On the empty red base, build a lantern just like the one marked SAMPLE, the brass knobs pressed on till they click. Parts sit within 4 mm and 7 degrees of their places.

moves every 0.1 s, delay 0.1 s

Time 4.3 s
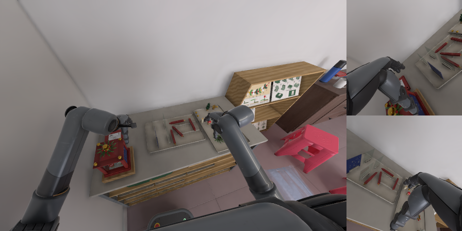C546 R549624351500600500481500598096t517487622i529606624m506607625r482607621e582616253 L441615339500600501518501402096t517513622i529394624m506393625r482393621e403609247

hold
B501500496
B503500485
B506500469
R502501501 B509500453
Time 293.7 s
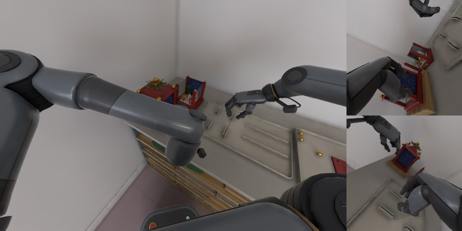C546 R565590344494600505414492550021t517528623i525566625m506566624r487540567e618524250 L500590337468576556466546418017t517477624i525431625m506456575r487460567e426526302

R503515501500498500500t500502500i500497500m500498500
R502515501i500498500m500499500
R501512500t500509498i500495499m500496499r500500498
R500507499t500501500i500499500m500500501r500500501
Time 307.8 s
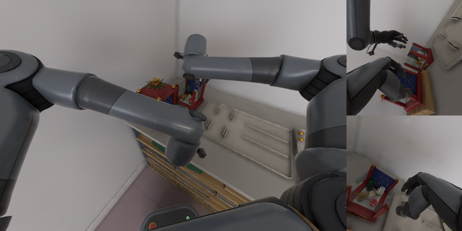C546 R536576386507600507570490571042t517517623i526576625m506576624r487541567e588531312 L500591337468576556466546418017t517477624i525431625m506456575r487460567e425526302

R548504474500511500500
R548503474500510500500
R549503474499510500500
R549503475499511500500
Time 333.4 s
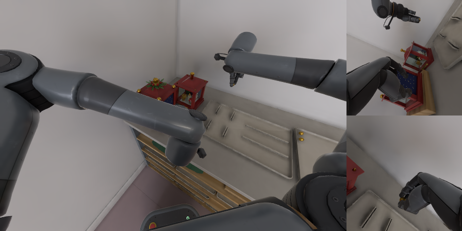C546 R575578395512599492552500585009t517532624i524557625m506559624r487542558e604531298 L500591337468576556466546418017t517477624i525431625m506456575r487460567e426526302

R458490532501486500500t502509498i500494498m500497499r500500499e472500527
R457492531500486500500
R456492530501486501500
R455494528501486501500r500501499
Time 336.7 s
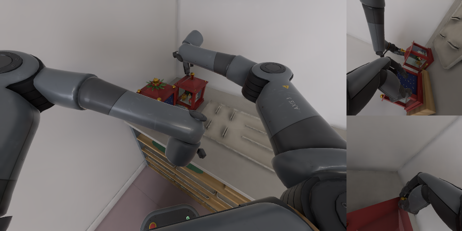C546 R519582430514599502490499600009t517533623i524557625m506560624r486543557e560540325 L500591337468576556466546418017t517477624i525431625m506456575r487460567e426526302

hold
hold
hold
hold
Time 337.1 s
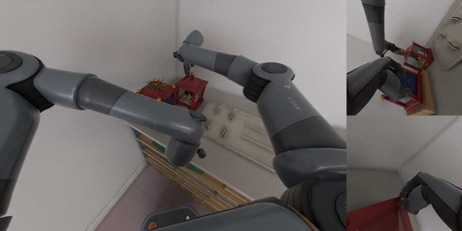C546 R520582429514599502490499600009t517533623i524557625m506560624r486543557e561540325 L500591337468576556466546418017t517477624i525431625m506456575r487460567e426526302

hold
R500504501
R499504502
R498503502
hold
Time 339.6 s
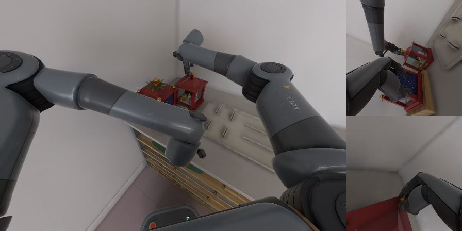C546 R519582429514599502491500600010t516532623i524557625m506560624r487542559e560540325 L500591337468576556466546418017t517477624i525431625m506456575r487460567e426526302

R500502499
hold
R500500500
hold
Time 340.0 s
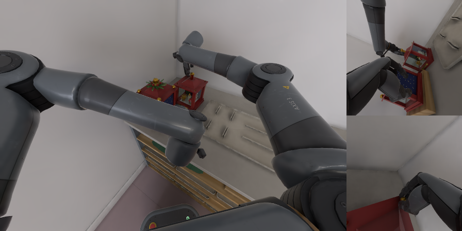C546 R519583429514599502491500600010t516532623i524557625m506560624r487542559e560541325 L500591337468576556466546418017t517477624i525431625m506456575r487460567e426526302

hold
hold
R500501499
Rt501506499i500497499m500498499
R500501500t500502500i500499500m500499500
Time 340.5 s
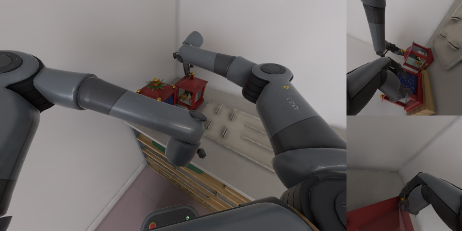C546 R519584429514599502491500600010t516532623i524557625m506560624r487542559e560541325 L500591337468576556466546418017t517477624i525431625m506456575r487460567e426526302

Rt500499500i500501500m500501500
Rt500499500i500501500
Rt500498500i500502500m500502500
Rt500498500i500503500m500503500
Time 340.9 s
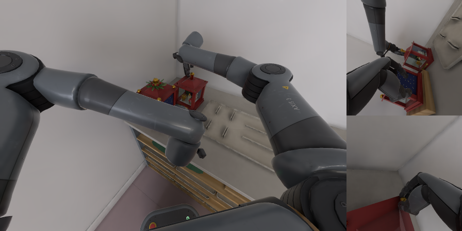C546 R519584429514599502491500600013t516530624i524558626m506561625r487542559e560541325 L500591337468576556466546418017t517477624i525431625m506456575r487460567e426526302

Rt500494500i501507500m500506500r500500501
Rt501495500i501510499r500499504
Rt501498500i501507499m500503500r500499505
Rr500499505
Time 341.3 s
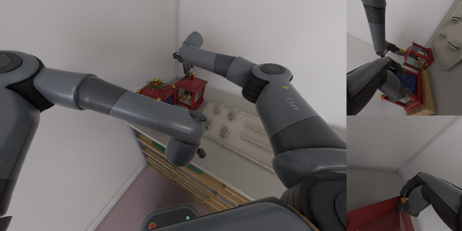C546 R519584429514599502491500600024t516525624i525565625m506567625r487541561e560541325 L500591337468576556466546418017t517477624i525431625m506456575r487460567e426526302

Rr500499504
hold
Rr500500502
hold
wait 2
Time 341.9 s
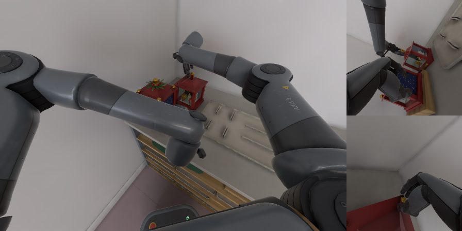C546 R519584429514599502491500600025t517526624i525567625m506567625r487540567e560541325 L500591337468576556466546418017t517477624i525431625m506456575r487460567e426526302

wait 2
R500490500
R501479499500501500500t500497500i500502500m500503500
R509470495500506500500t500496500i500504500m500504500
R519469490500512501500e515482494
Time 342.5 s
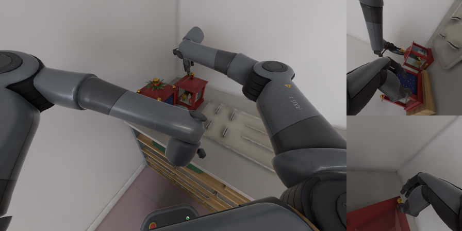C546 R520578429514599502492500600027t517525624i525568625m506568625r487540567e560539325 L500591337468576556466546418017t517477624i525431625m506456575r487460567e426526301

R534481484501514501500i500502500
R545495479501514500500
R550502476500513500500
R550504476500513501500
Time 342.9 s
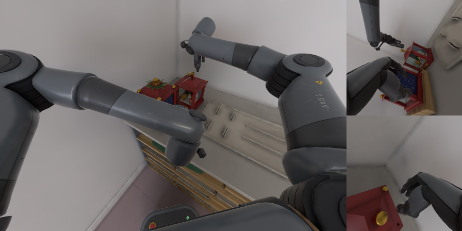C546 R535571422513599501513498599032t517522624i526571625m506571625r487540567e573534321 L500591337468576556466546418017t517477624i525431625m506456575r487460567e426526302

R549504475500513501500
R548504475500513500500e535494476
R548504475500514500500
R548505474500514501500
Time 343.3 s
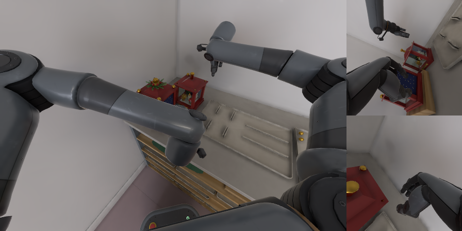C546 R557573411512599499532497595032t517522624i526571625m506571625r487540567e591532311 L500591337468576556466546418017t517477624i525431625m506456575r487460567e426526301

R547506473500513501500
R547506472501513500500
R546506472501513500500
R545507471500513500500
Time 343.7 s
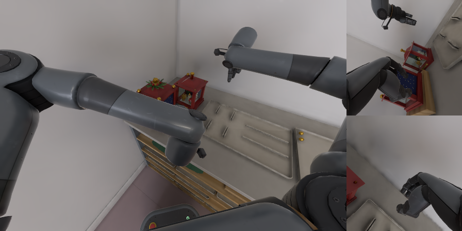C546 R577575399510599499550496586032t517522624i526571625m506571625r487540567e603531299 L500591337468576556466546418017t517477624i525431625m506456575r487460567e426526301

R544508469500513500500
R543509468500513501500
R543509468500514501500
R543509468500514500500
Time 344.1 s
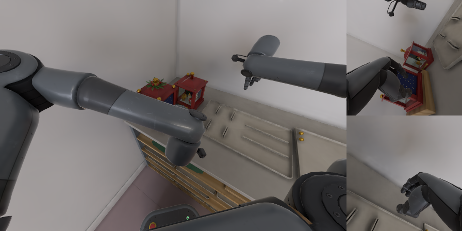C546 R597579386509600498567496575032t517522624i526571625m506571625r487540567e612529285 L500591337468576556466546418017t517477624i525431625m506456575r487460567e426526301

R543510468500513500500
R542509468500513501500
R542509467501513501500
R542509467501513500500
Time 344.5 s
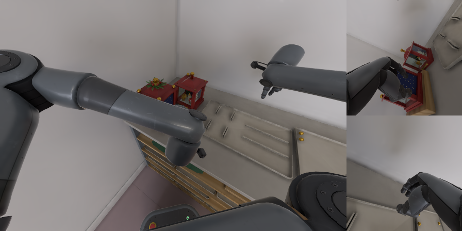C546 R616583372507600497580496559032t517522624i526571625m506571625r487540567e616526271 L500591337468576556466546418017t517477624i525431625m506456575r487460567e426526301

R542509467500513500500
R542509468500513501500
R542510468501513501500
R543510467501514500500e500497478
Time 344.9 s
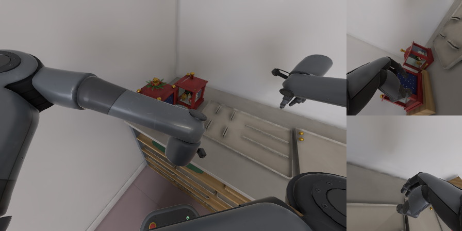C546 R634588357505600497590496543032t517522624i526571625m506571625r487540567e617523259 L500591337468576556466546418017t517477624i525431625m506456575r487460567e426526301

R543509467501513500500
R542509468501513500500
R542509467500513500500
R542509468500513501500
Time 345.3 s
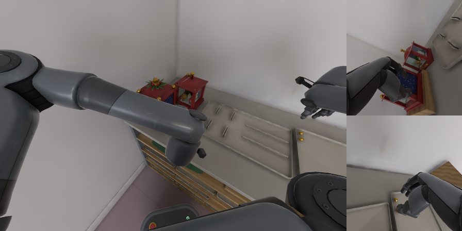C546 R653592343504600497597496523032t517522624i526571625m506571625r487540567e617521250 L500591337468576556466546418017t517477624i525431625m506456575r487460567e426526302

R543509468501513501500
R543510468501513500500
R543509467501514500500
R542509467501514500500
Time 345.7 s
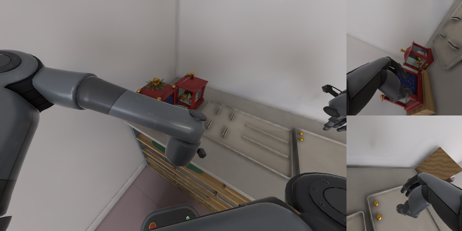C546 R672596329503600498600498504032t517522624i526571625m506571625r487540567e616520246 L500591337468576556466546418017t517477624i525431625m506456575r487460567e426526302

R542509467501513500500e502504500
R543509467501513500500
R542510468501513501500
R542511468500513500500
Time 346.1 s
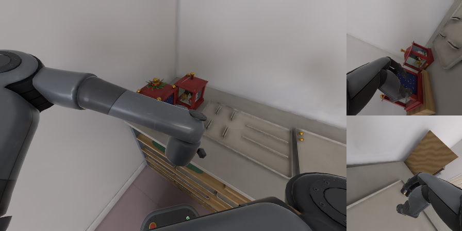C546 R690601314501600499599499483032t517522624i526571625m506571625r487540567e616521246 L500591337468576556466546418017t517477624i525431625m506456575r487460567e426526302

R539516470500514500500
R533523474501514500500
R521525484501512500500
R509523493500508500500
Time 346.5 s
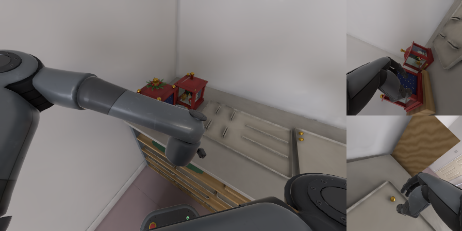C546 R706609302500600500593500464032t517522624i526571625m506571625r487540567e618524254 L500591337468576556466546418017t517477624i525431625m506456575r487460567e426526302

R502514498500504499500
hold
hold
hold
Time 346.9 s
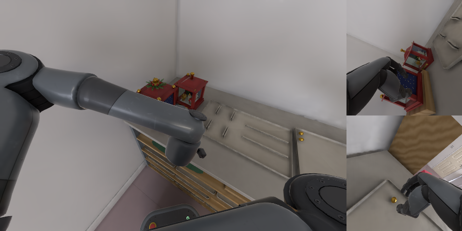C546 R707614301500600500591500459032t517522624i526571625m506571625r487540567e619527259 L500591337468576556466546418017t517477624i526431625m506456575r487460567e426526301

hold
hold
hold
R501505504
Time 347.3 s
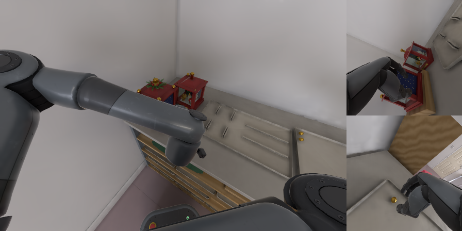C546 R707614301501600500591500459032t517522624i526571625m506571625r487540567e619527259 L500591337468576556466546418017t517477624i525431625m506456575r487460567e426526301

R503511509500500501500
R504515510
R504515508t500502500i500498500m500498500
R502512503t500505499m500498499r500500499
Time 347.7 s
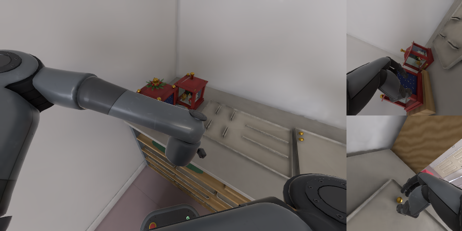C546 R709619305499600500591501459032t517522624i526571625m506571625r487540567e619530264 L500591337468576556466546418017t517477624i525431625m506456575r487460567e426526301

R500509500t500502500m500498500r500499500
Rr500500501
Rr500500501
R500502500
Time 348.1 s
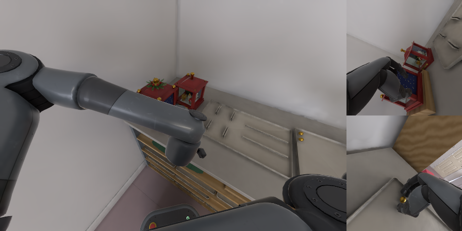C546 R709621305500600500591500459028t517525624i526569625m506569625r487540567e619532268 L500591337468576556466546418017t517477624i525431625m506456575r487460567e426526302

Rt500502500i500498500m500497500
Rt500505500i500495500m500495500
Rm500495500
Rt500505500i500495500m500495500
Rt500505500i500495500m500495500
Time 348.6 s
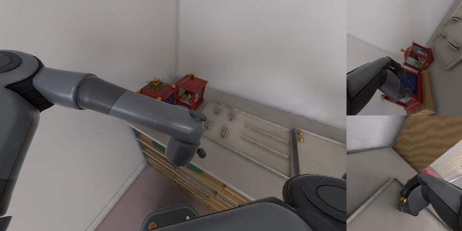C546 R709621305500600500591500459021t517528624i525565625m506564625r487540567e619532268 L500591337468576556466546418017t517477624i525431625m506456575r487460567e426526302

Rt500505500i500495500m500495500
R500502500499500500500t500506500i500495500m500495500
Rt500507500i500495500m500495500
Rt500502500i499495500m500499500
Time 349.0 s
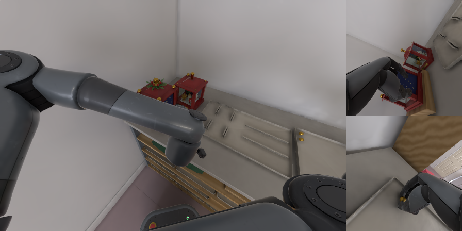C546 R709621305500600500591500459013t516530624i525560625m506559625r487540567e619532268 L500591337468576556466546418017t517477624i525431625m506456575r487460567e426526302

Rt501505499i500499500m500498499r500500499
Rt501509497i500498499m500497498r500500498
Rt501512496i500497498m500495497r500500497
Rm500496498r500500497
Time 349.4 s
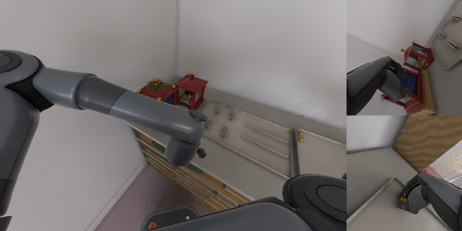C546 R709621305500600500591500459011t517531624i525559625m506558625r487540566e619532268 L500591337468576556466546418017t517477624i525431625m506456575r487460567e426526302

Ri500495498m500495498r500500497
Rt501510498r500500497
Rr500500497
hold
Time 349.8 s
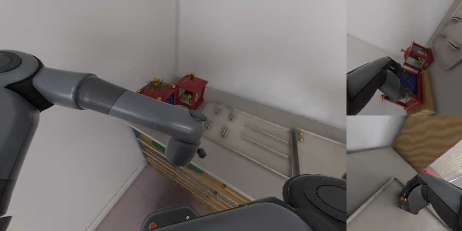C546 R709621305500600500591500459010t517532624i525559624m506558625r487540562e619532268 L500591337468576556466546418017t517477624i525431625m506456575r487460567e426526302

R500500500r500500497
R500492500
R499481501500499500500
R493469504500496500500r500501498
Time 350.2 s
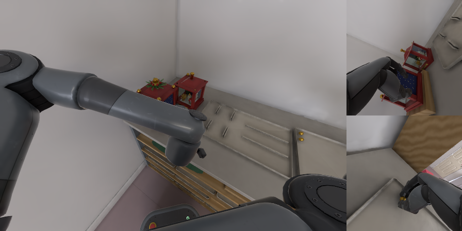C546 R709619305500600500591500459010t517532624i525559624m506558625r487540559e619532267 L500591337468576556466546418017t517477624i525431625m506456575r487460567e425526301

R485464507500493500500
R471470514500491500500
R459479520500490500500t500510497r500501499
R454486523500490500500e497492474
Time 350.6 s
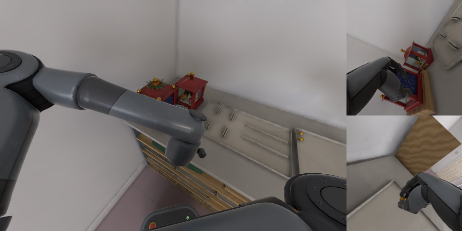C546 R700606310500600500595500469010t517532624i525559624m506558625r487541557e618525256 L500591337468576556466546418017t517477624i525431625m506456575r487460567e426526302

R453489524500490501500
R452490524500491501500
R452490524500491501500
R452490524500490501500
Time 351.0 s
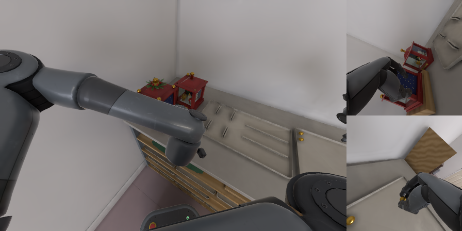C546 R679601320500600500599500483010t516533624i525559624m506558625r487542557e617521247 L500591337468576556466546418017t517477624i525431625m506456575r487460567e426526302

R452490523500491501500
R452490523500491501500
R452490523500491501500
R453490524500491500500
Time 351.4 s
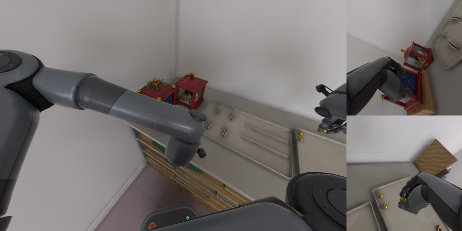C546 R658596330500600500600500497010t516533624i525559624m506558625r487542557e616520245 L500591337468576556466546418017t517477624i525431625m506456575r487460567e426526302

R453490524500490500500
R453490523500490501500
R452490523500491501500
R452490523499491500500
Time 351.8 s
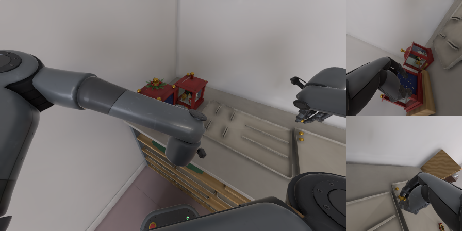C546 R638592341500600500599500512010t516533624i525559624m506558625r487542557e616520247 L500591337468576556466546418017t517477624i525431625m506456575r487460567e426526302

R453490524499491500500
R453489524500491501500
R453489523500490501500
R453490523500490500500
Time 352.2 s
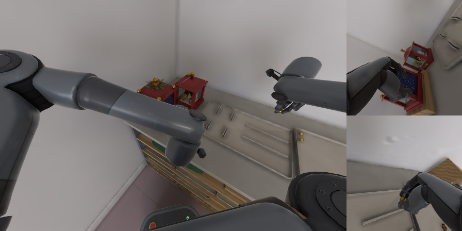C546 R617587351500600499597500525010t516533624i525559624m506558625r487542557e617522256 L500591337468576556466546418017t517477624i525431625m506456575r487460567e426526301

R452490523500491500500
R452490523500491500500
R453490523500491501500
R452490522500491501500
